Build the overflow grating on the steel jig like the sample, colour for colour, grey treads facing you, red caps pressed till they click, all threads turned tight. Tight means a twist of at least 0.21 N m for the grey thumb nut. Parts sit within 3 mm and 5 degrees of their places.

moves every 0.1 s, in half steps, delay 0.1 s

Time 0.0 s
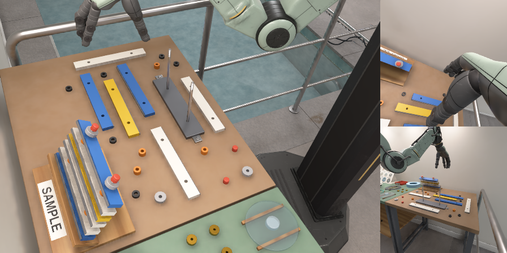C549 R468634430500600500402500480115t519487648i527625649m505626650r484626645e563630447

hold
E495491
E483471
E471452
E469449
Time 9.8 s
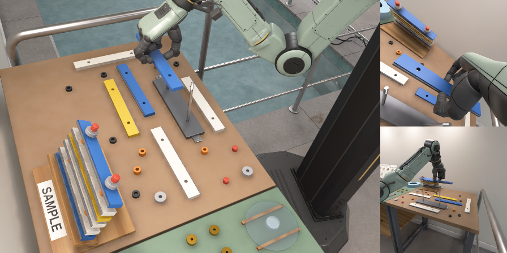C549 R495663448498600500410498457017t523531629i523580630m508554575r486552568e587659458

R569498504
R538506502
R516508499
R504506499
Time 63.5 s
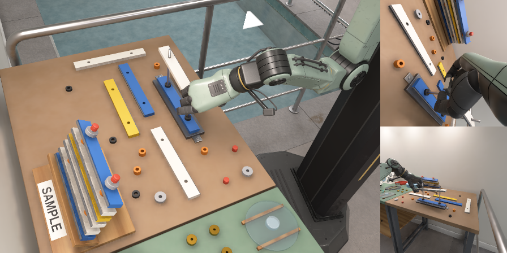C549 R519685426475582551410499457012t523536629i523582631m508552588r487548580e627666455

Rt500500498i501496498
Rt501508495i502489495m500500498r500501497
Rt501516492i503482492m500500496r500500496
Rt502518492i503482492
Rt502518492i503483492m500500497r500500497
Rt501517492i503486493m500500497r500500497
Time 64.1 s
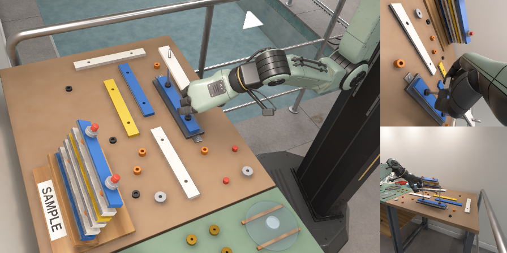C549 R518685426475582551410499457004t524540627i524573628m508554584r487548576e627666455

Rt499515492i502487494m500500497r500500497
Rt499516492i502488494m500500497r500501497
R506498499500500498500t499517491i502488494m500500497r500501497
R506496499t499517491i502487494r500501497
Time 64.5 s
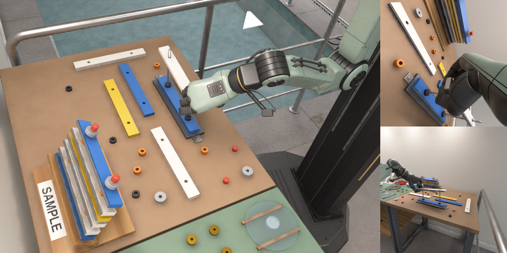C549 R518686426474582552410499457000t526548627i526564626m508556580r487549572e628666455

R504494499t499517490i501487494r500501497
R504490499t500518490i503486493
R504488499t500519489i503486492r500501498
R502484498i503485490m500498499r500502499
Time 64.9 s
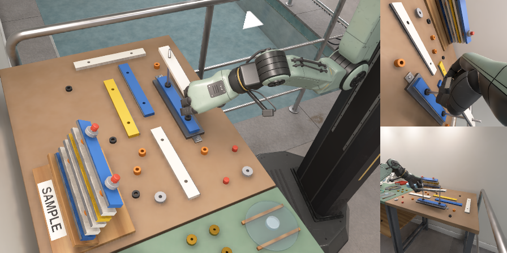C549 R519685426475582552410500457000t526549628i526563628m508557579r487550569e628666455

R500482498t500520488
R501478496i503484490m500498498
R503476496
R501474496t500520487i503483489m500499498
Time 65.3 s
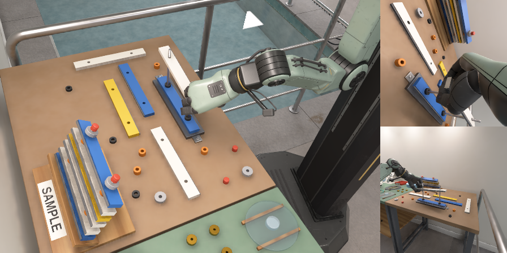C549 R519685426476581553410501457000t526550629i525563629m509556578r487552568e627666455

R501472496t500520486
R501468496t500521486i503482488
R501466494
R501464494
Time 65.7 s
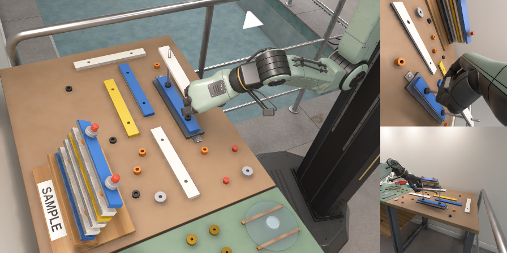C549 R519685426475581553410501457000t527550630i526563630m509555576r487552568e627666455

R501460494t499522485i503481488
hold
R501458494
Rt499524483i503480486
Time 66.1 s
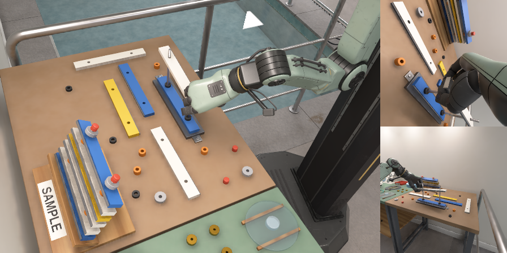C549 R519685426476581554410502456000t527549631i526563631m509555576r487552568e627666455

hold
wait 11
R501460494490500508500
R501460494487500516500
R501460494486500518500
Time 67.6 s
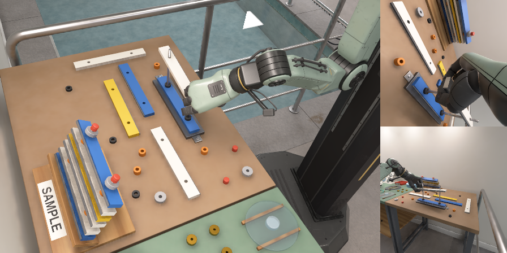C549 R519685426474581553410500456000t527549631i526563631m509555576r487552568e628666455

R501458494487500516500
hold
hold
R503458495496500497500
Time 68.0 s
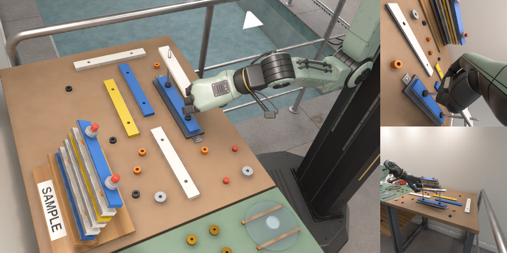C549 R519685426468580550410491456000t527550631i526563632m509555576r487552568e632666458

R503458495500500488500
R503458495501502484500
R503458495501502484500i504480484
R503460495500500490500
